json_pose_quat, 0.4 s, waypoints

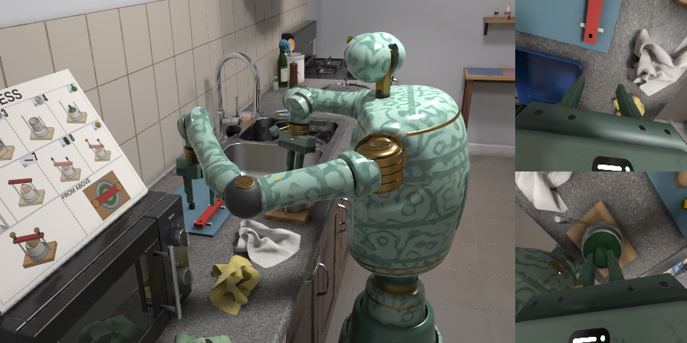R 321 -54 127, 9 15 -99, 85 -53 -1, 21. L 527 193 140, 1 1 -100, -100 5 -1, 57. Base. Camera 59 1314 726, 24 -89 -39, -97 -25 -4
{"right": {"position": [0.321, -0.054, 0.127], "rotation": [0.044, -0.872, -0.482, -0.074], "gripper": 0.021}, "left": {"position": [0.527, 0.193, 0.140], "rotation": [0.005, -0.689, 0.725, 0.000], "gripper": 0.057}, "base": [0.000, 0.000, 0.000]}

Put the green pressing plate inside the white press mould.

{"right": {"position": [0.321, -0.054, 0.120], "gripper": 0.000}, "left": {"rotation": [0.005, -0.688, 0.726, -0.001]}, "base": [0.001, 0.000, 0.000]}
